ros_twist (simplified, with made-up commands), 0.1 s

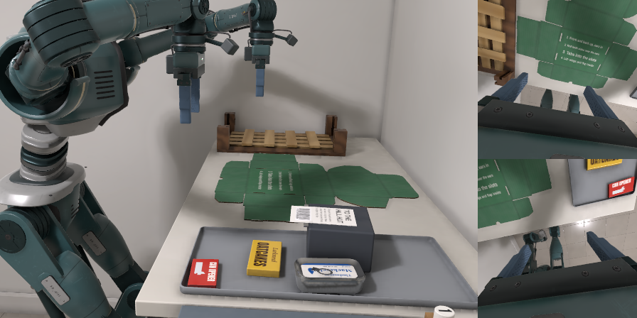R 359 -215 234, 0 0 -100, 0 -100 0, 110. L 498 142 236, 0 0 -100, 0 -100 0, 110. Base. Camera 504 -1157 410, -5 96 -28, 100 5 2

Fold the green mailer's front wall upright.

right_twist: {linear: {x: 0.000, y: 0.000, z: 0.000}, angular: {x: 0.00, y: 0.00, z: 0.00}}
right_gripper: {position: 0.110}
left_twist: {linear: {x: 0.000, y: 0.000, z: 0.000}, angular: {x: 0.00, y: 0.00, z: 0.00}}
left_gripper: {position: 0.110}
cmd_vel: {linear: {x: 0.020, y: 0.006}, angular: {z: -0.05}}
